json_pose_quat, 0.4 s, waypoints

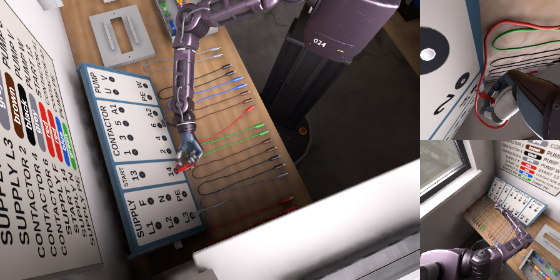R 583 -246 83, 98 15 12, -3 72 -69, 2, tips 17 28 91, 15 48 92, 5 38 52, -9 37 47, -18 35 42. Base. Camera 760 -109 958, -32 -11 -94, -43 90 4
{"arm": {"position": [0.583, -0.246, 0.083], "rotation": [0.713, -0.296, 0.594, -0.226], "gripper": 0.002, "thumb": [0.017, 0.028, 0.091], "index": [0.015, 0.048, 0.092], "middle": [0.005, 0.038, 0.052], "ring": [-0.009, 0.037, 0.047], "little": [-0.018, 0.035, 0.042]}, "base": [0.000, 0.000, 0.000]}

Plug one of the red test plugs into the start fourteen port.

{"arm": {"position": [0.586, -0.247, 0.079], "rotation": [0.712, -0.297, 0.594, -0.227], "gripper": 0.000, "thumb": [0.017, 0.042, 0.083], "index": [0.018, 0.036, 0.085], "little": [-0.018, 0.034, 0.043]}}
